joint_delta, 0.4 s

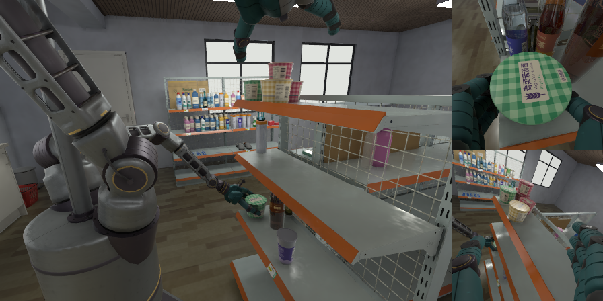R joints 44 -42 -25 114 48 75 -20, 290 -529 961, 94 12 -31, 23 -91 33, 202, tips 0 -119 232, 37 116 235, 0 116 235, -37 116 235. L joints 5 87 16 74 121 14 -97, 860 -237 68, 46 -66 -60, -82 -58 0, 117, tips 0 79 232, 37 -64 235, 0 -66 235, -37 -61 235. Torso joints 57. Camera -308 -684 824, 84 47 -28, 48 -88 -3

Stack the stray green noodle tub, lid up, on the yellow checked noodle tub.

L495480492521510504500485t500489500i500506500m500506500r500506500
